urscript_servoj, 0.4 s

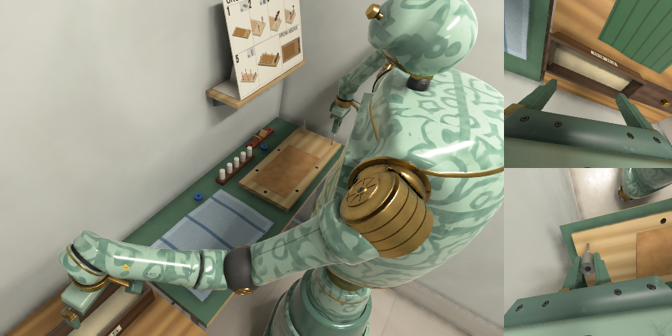R joints 25 102 -82 97 108 -36 14, 177 -605 110, 0 0 -100, 21 98 0, 21. L joints 38 5 28 81 39 -126 16, 530 418 180, 26 -1 -97, 0 100 -1, 110. Torso joints 447. Base. Camera 125 608 882, 24 -70 -67, -92 -38 6
servoj([0.4427, 1.7762, -1.4238, 1.6987, 1.8774, -0.6240, 0.2378]) # right
rq_move(206) # right
servoj([0.6680, 0.0849, 0.4920, 1.4094, 0.6892, -2.2065, 0.2731]) # left
rq_move(0) # left
set_torso([0.447])
set_base([0.000, 0.000, 0.0000])

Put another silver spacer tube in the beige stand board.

servoj([0.4362, 1.7461, -1.4265, 1.6721, 1.8742, -0.6226, 0.2370]) # right
rq_move(253) # right
set_base([0.000, 0.000, -0.0002])
